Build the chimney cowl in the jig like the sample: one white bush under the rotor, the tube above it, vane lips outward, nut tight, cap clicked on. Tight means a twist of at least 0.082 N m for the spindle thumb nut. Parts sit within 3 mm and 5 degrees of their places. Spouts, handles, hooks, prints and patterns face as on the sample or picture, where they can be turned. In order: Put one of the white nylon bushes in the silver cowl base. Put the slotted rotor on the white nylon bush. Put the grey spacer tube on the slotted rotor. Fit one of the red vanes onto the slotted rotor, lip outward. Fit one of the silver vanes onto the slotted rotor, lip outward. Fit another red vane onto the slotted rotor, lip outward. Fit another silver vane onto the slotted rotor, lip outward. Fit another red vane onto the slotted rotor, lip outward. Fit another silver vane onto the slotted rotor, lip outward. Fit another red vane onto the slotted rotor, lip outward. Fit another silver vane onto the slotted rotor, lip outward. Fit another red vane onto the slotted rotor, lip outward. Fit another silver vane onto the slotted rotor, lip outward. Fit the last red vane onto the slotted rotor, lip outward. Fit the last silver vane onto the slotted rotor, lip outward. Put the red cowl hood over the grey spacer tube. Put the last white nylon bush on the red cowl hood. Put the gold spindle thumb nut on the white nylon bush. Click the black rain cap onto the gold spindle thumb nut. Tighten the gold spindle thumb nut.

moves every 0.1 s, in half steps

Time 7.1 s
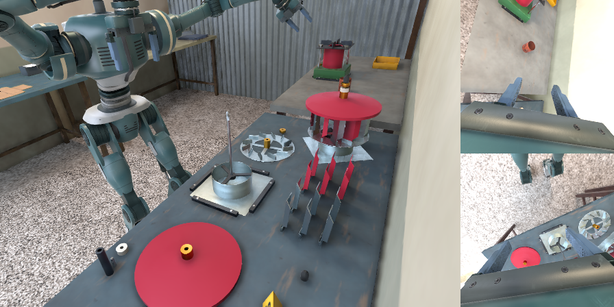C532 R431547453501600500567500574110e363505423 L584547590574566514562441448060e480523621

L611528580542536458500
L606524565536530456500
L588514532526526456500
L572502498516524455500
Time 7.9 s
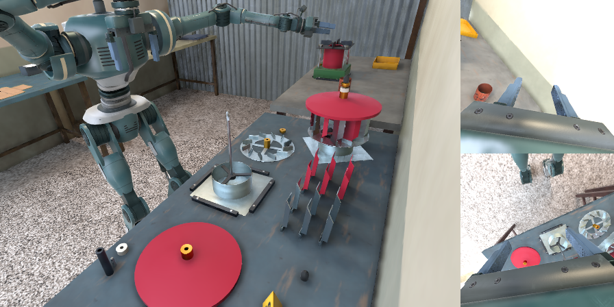C532 R431547453501600500567500574110e363505423 L614553592598516490497462408060e488532612

L499494420562532485500
L496490417566530485500
L491490419567530483500
L487492422565530482500
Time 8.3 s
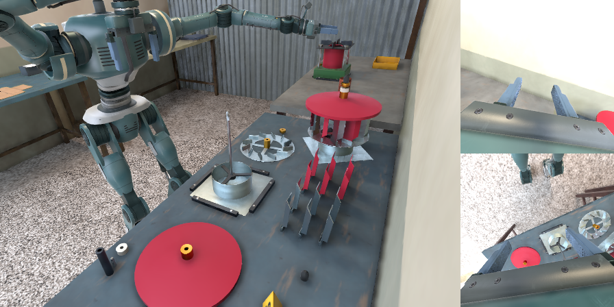C532 R431547453500600500567500574110e363505423 L614551574596513474472511405060e489533609

L487492424565528482500
L482492424565528482500
L472492423567530483500
L463496425570530485500
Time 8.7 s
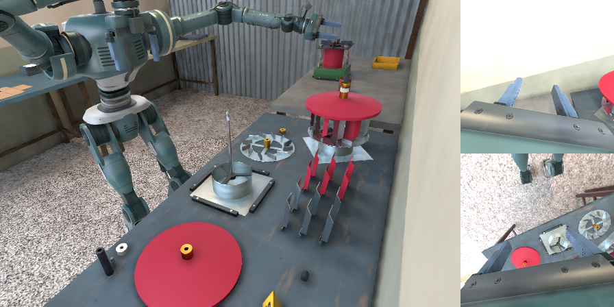C532 R431547453500600500567500574110e363505423 L609550557590517460458559431060e490528606

L454498431567530488500
L445504442564528495500
L436510449561526502500
L412516457567528515500
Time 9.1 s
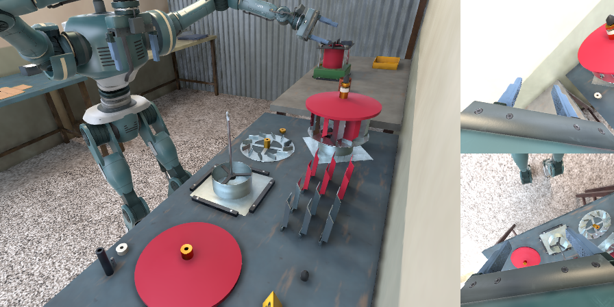C532 R431547453500600500567500574110e363505423 L597551543581535453451585478060e487511600

L387526465572530530500
L367532483571524543500
L360538497565516553500e451422449
L372534508554506553500e469456471
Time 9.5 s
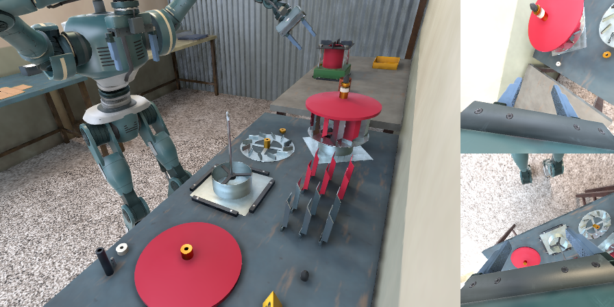C532 R431547453500600500567500574110e363505423 L569557539557576469430564530060e476489589

L394528512544500547500e487484489
L425522511529498535500e499500497
L455512506517498522500e506506502
L478506500508498512500e506506502
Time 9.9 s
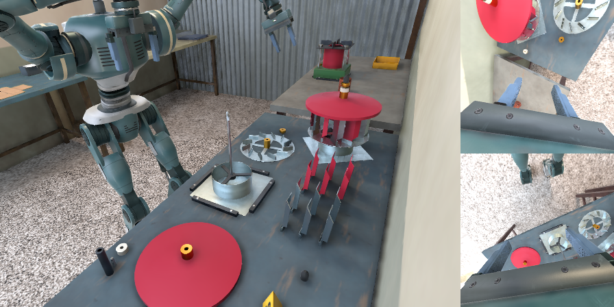C532 R431547453500600500567500574110e363505423 L552561542536593491417536542060e474486588

hold
hold
hold
hold
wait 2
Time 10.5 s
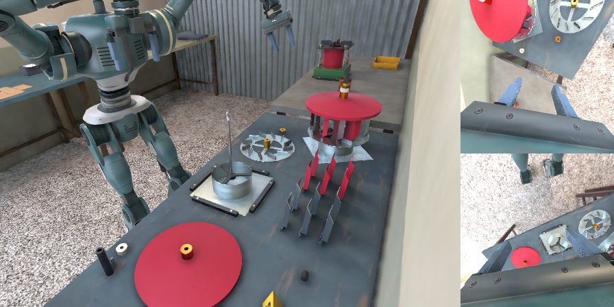C532 R431547453500600500567500574110e363505423 L551561542534594492416534542060e474487588

L502498505498498499500
L504494512498496499500
L505490521496492499500
L505486530496488499500
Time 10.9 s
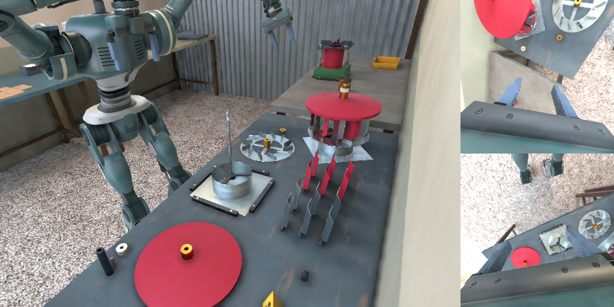C532 R431547453500600500567500574110e363505423 L552560545535593491414535537060e473487590

L506482541494486498500e491502535
L507478548493484497500e489506545
L507480554490480498500e486508546
L505482560489478500500e484508545
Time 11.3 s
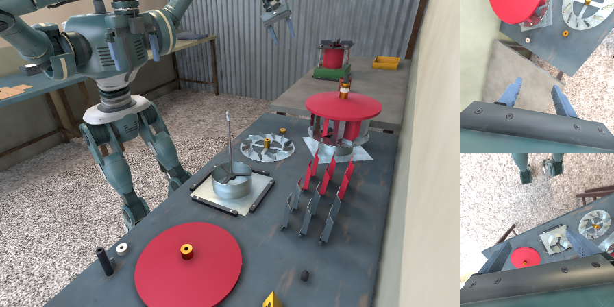C532 R431547453500600500567500574110e363505423 L554555556537592490411539523060e471488598

L503482563489476500500e482512551
L502486567487474499500e481518555
L498492570485472500500e479522558
L495498569484472502500e479528558
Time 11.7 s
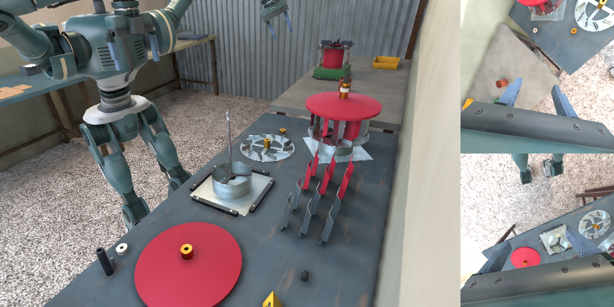C532 R431547453500600500567500574110e363505423 L554553571539591488408540500060e467491611

L492502565483472504500e482534557
L489508560483472506500e484540556
L487516555482470508500e485544554
L483522549481470510500e487548549
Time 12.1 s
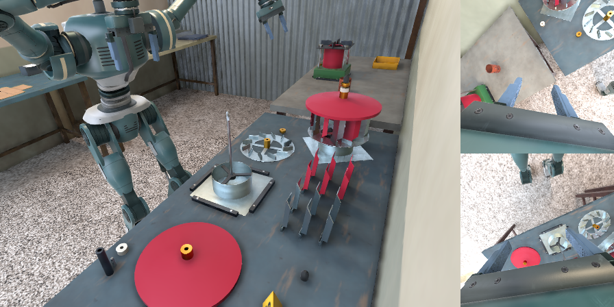C532 R431547453501600500567500574110e363505423 L551555584538591484409533475060e463500624

L482526540480472512500e490552543
L481530531482472514500e495558539
L481530521483474517500e500558532
L481532510483474517500e504562527
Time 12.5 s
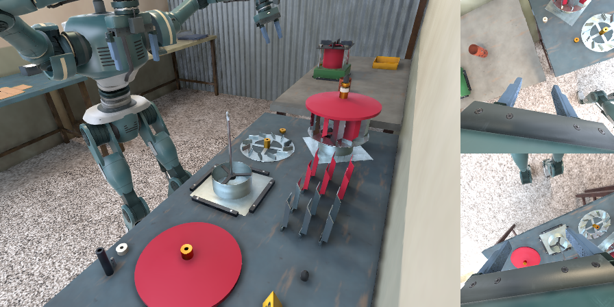C532 R431547453501600500567500574110e363505423 L547561590531592478414518452060e461513632

L483532500485476518500e507562520
L485530488485480516500e515562512
L487526478487482516500e517560507
L490522470490484515500e522554498
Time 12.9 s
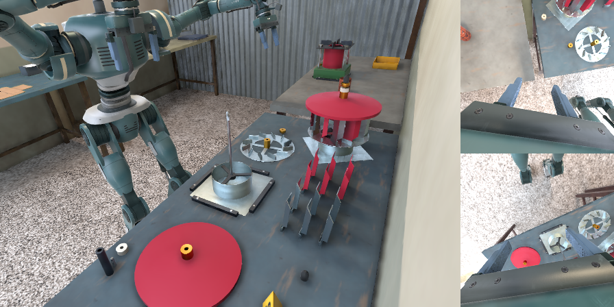C532 R431547453501600500567500574110e363505423 L544567587524593472421502438060e464526636

L495520464493490512500e527552491
L501518453497496507500e534548483
L506516446504504501500e537540478
L513516439508514495500e543534472
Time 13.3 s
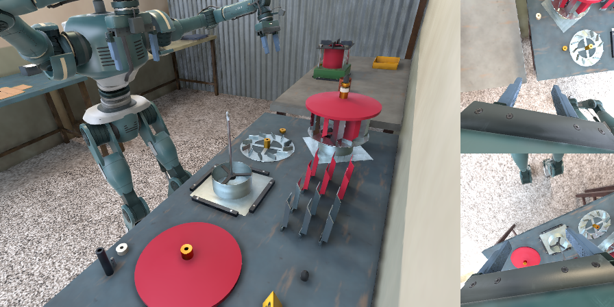C532 R431547453501600500567500574110e363505423 L545571576521594472422499438060e471536632

L518514432513524488500e545526462
L521508424517534483500e545520457
L522504421520542476500e543514455
Re500500500 L525498420524546471500e539502455
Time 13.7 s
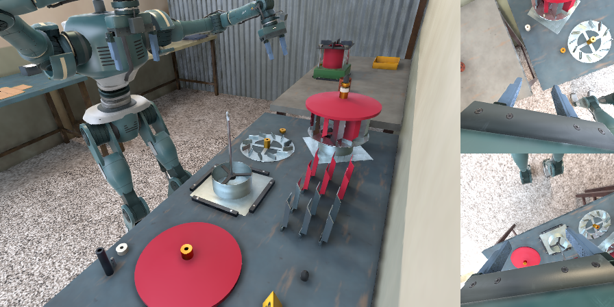C532 R431547453500600500567500574110e363505423 L549573560528593478409519462060e480541623

L523490419526550467500e533494453
Re500502500 L522478416529554464500e533486453
L518476421528550466500e528484455
L514474432527544470500e522480461
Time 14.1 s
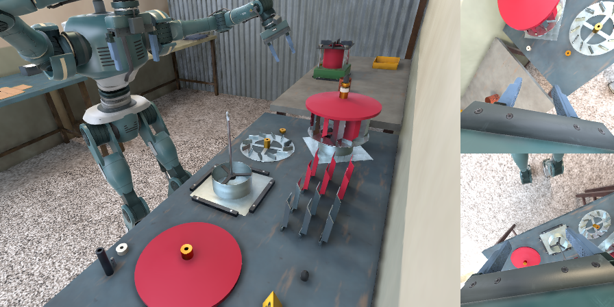C532 R431547453500600500567500574110e363505423 L554568542544588484411546504060e488539613

L511474440527540470500e518478466
L508472447524534473500e513480473
L506472453520530476500e513486473
L504476463517524479500e507484481
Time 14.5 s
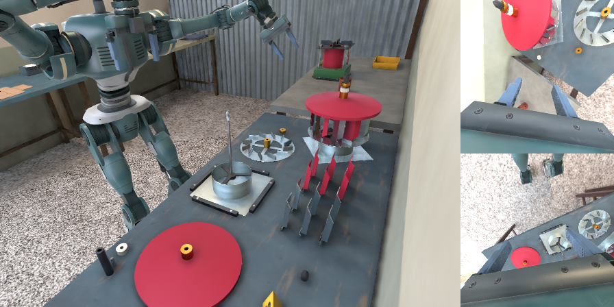C532 R431547453501600500567500574110e363505423 L555562531558580486427559535060e491535606

L503480471515520484500
L502482479511514489500
L501490487507508492500
hold
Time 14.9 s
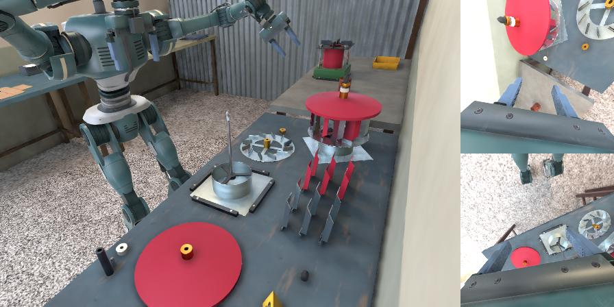C532 R431547453500600500567500574110e363505423 L555559527563577486435561546060e492532603

L501500498
hold
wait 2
B502499501
B509497503
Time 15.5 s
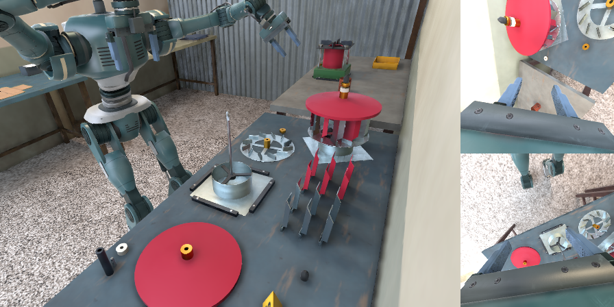C532 R432547453501600500567500574110e363505422 L556559527563577486435561545060e493532602

B519495506
B529493509
B537490512
B545487515
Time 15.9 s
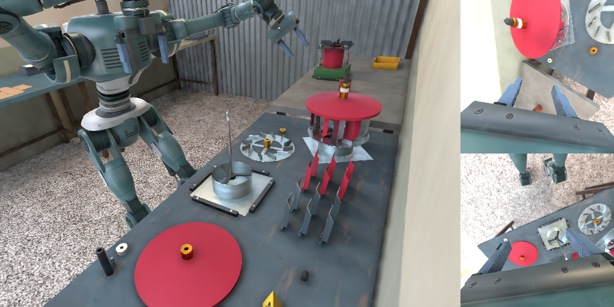C532 R442547442501600500565500576110e373505412 L564559521563577488434561543060e497532595

B552486517
B557485519
B561484521
B564483522
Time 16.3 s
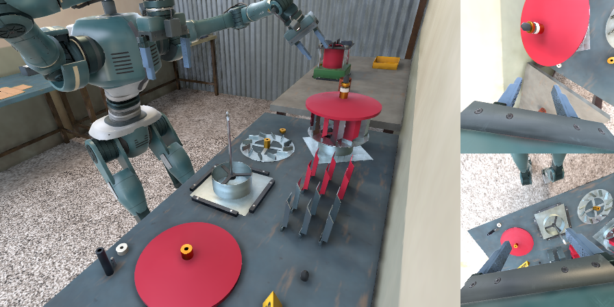C532 R462547424500600500560500580110e394505391 L579559510564577492431561539060e508532581

B565483521
B565482521
B563483521
B559485520
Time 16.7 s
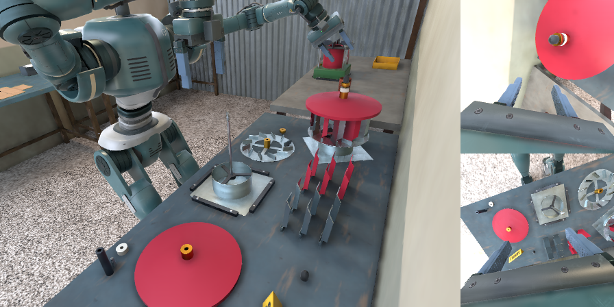C532 R485547405500600500555500584110e419505368 L596559498564577496429561535060e521532565

B554486518
B548487516
B540489513
B533491511
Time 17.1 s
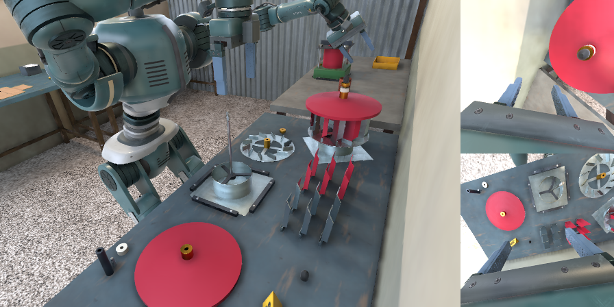C532 R503547393500600500551500586110e440505351 L609559491564577499427561531060e531532553

B523493508
B514496505
hold
hold
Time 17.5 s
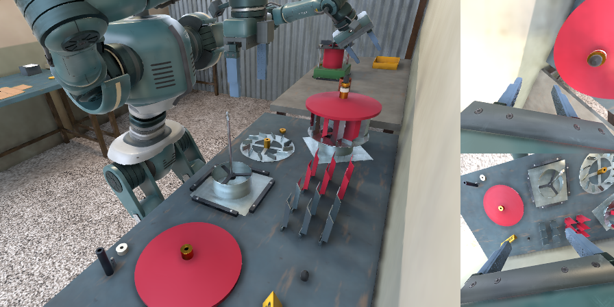C532 R507547390500600500550500587110e447505346 L613559489564577500427561530060e535532550

L500508511497500501492 B500500500
L502522522495500502500
L506544541488500504500
L505562560481498503500
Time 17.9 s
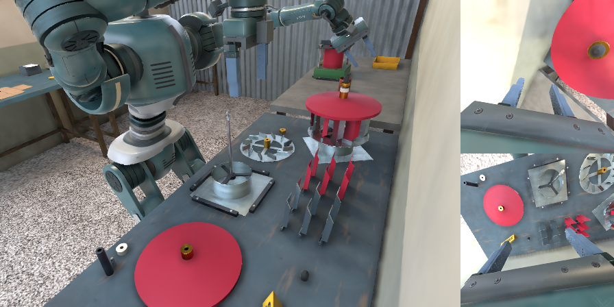C532 R507547390500600500550500587110e447505346 L613566496563578495426562526052e532535554

L503578574476496506500
L504590579473496509500
L502598576466490510500
L498602566461484513500
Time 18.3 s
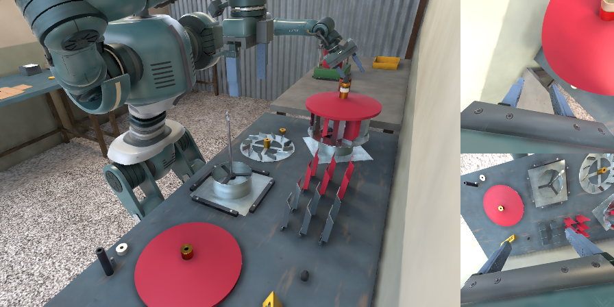C532 R507547390500600500550500587110e447505346 L614587513558579480420560507052e521541565

L493612546450474519500
L488614525441468524500
L484596513445472526500
L481572503452480524500
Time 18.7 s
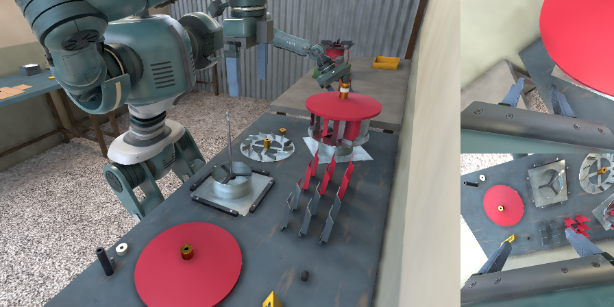C532 R507547390500600500550500587110e447505346 L611609518549577460413539469052e518543568

L482560497455484523500
L482562497456486524500
L482564497459490523500
L482566497459492523500
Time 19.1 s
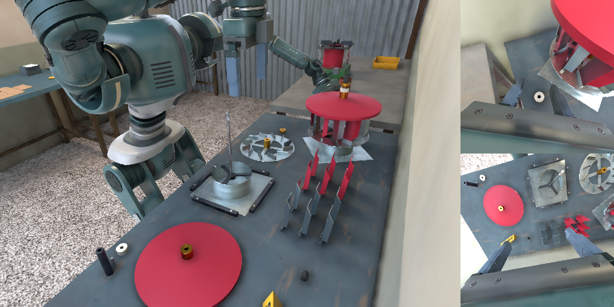C532 R507547390500600500550500587110e447505346 L607623518540569440412511453052e520546566

L488552497468496515500e516536481
L494538498484498507500
L496522499
L501506498
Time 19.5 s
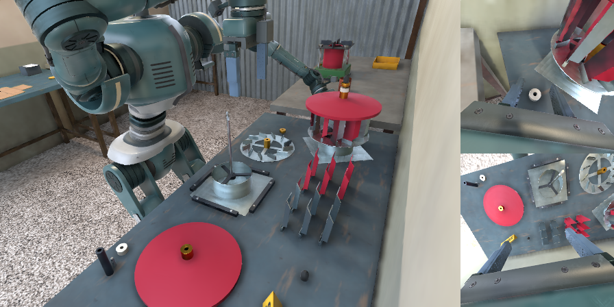C532 R507547390500600500550500587110e447505346 L605631517538565434413501451052e523552563

hold
hold
L497510501
L497522503
L497530501
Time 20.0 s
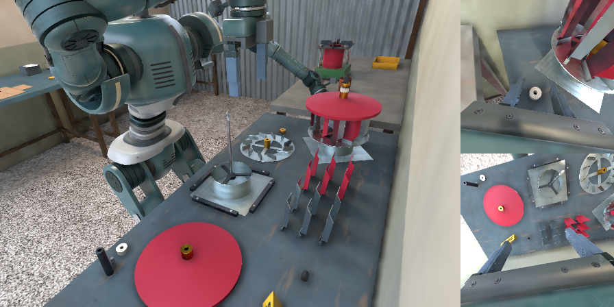C532 R507547390500600500550500587110e447505346 L605633518538565434413501451052e524553562

L498532499
L500530500
L500524500
L499512502
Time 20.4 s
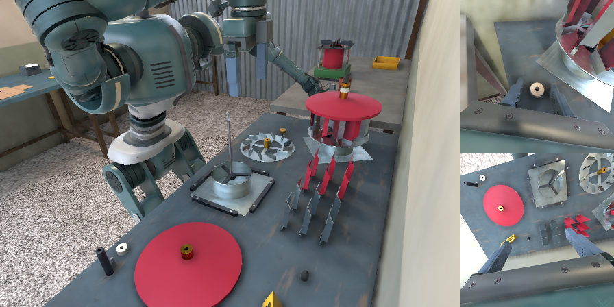C532 R507547390500600500550500587110e447505346 L605639518538565434413500451052e525557560

hold
hold
L500500500500500500460
L500500500500500500460
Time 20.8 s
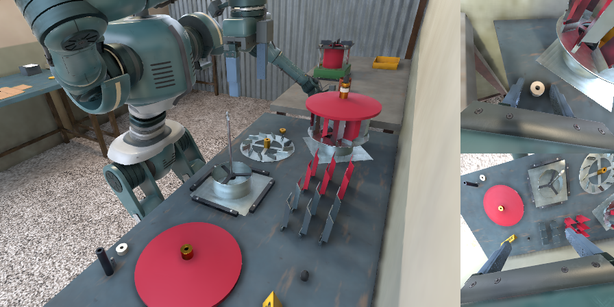C532 R507547390500600500550500587110e447505346 L605640518538565434413501451047e525557560

L500500500500500500460
L501500498500500500460
L500500500500500500467
L500500500
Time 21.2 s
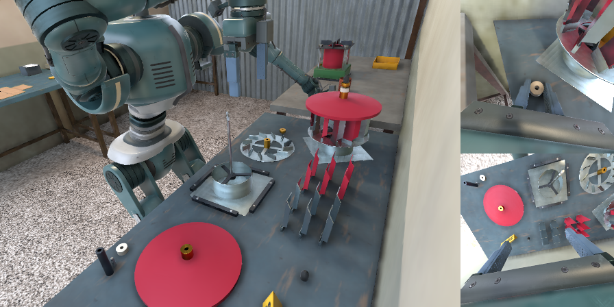C532 R507547390500600500550500587110e447505346 L605640518538565434413501451026e525557559

hold
hold
R491508496503504499460 L498488499
R478516489504510500460 L494474498500502500500
R459530480510520497460 L477460493504506500500
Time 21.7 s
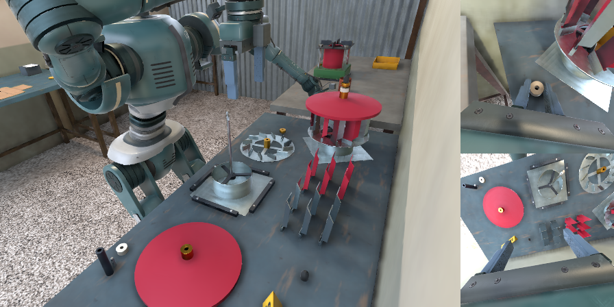C532 R505548389501600502553498585098e445506344 L604637518538565434413501451026e524555561

R442546473512528496460 L457450490507512498500
R426558465516534498460 L434448483510520497500
R415564460520540499462 L414452477512528496500
R411566459522542500500e371562462 L399458471514534497500
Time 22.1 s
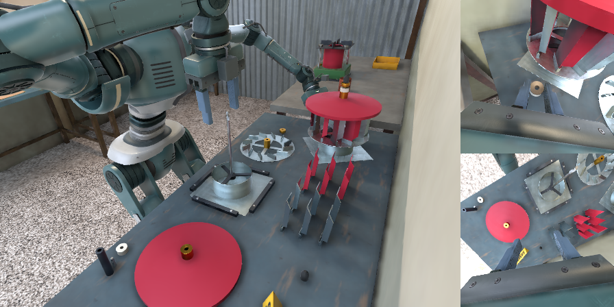C532 R490561382505599513573487567062e425517333 L591626514530569434407506464026e515545569

R410568461522542500500 L390460468514536497500
R411568459523542502500 L387460460514538497500
R411566459522540504500 L390460453511540500500
R411566459521540506500 L397456440510540502500
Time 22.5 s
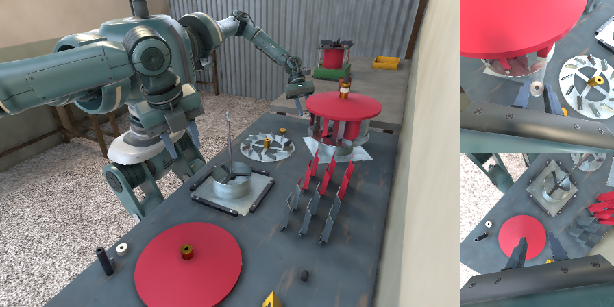C532 R470576373511596527590479538042e394533332 L566617506513575435401511493026e505537575

R411566459523540507500 L406454433507536503500e485490505
R412568457525540508500 L417450422506536507500e497502503
R412566457524538509500 L426448415503534508500
R412568457525538512500 L433448407503532510500
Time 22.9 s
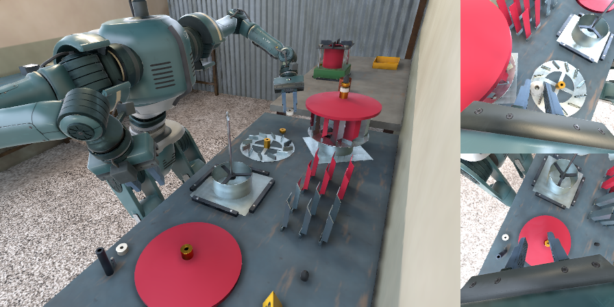C532 R451590363516590541598480506042e367547345 L548606490494579439402508520026e504536576

R412568457525536514500e425530572 L438446405500528511500
R412568457525536514500 L440446406498528510500
R415568460525534514500 L438446405496528509500
R427568467520528514500 L434448405496530509500
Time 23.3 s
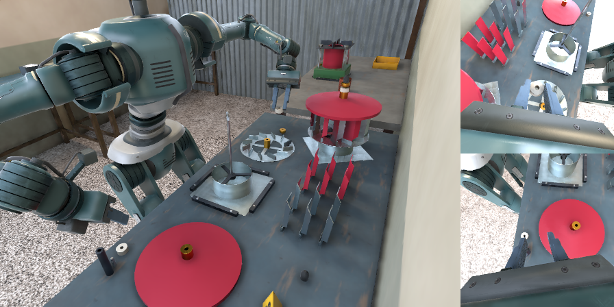C532 R431606354521582553597491476042e353551359 L534594469475578442408501540026e516543569

R446562474515520512500 L432448409494530509500
R468550483510512508500e500502500 L430446410493530508500
R488534493e503506497 L426446413492530510500e572524421
R497516497 L424446414490530509500
